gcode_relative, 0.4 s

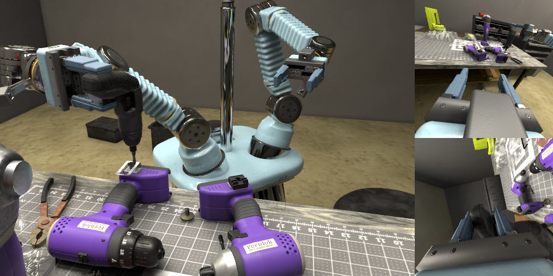R 513 -572 226, 91 42 -2, -3 2 -100, 46. L 431 -110 153, 49 -85 -16, -87 -50 0, 70. Camera 1037 -686 366, -80 45 -40, 49 87 -1

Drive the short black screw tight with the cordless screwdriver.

T1 G91 G1 X-1.5 Y-4.4 Z-1.1 A0.0 B0.0 C0.0 S35.8
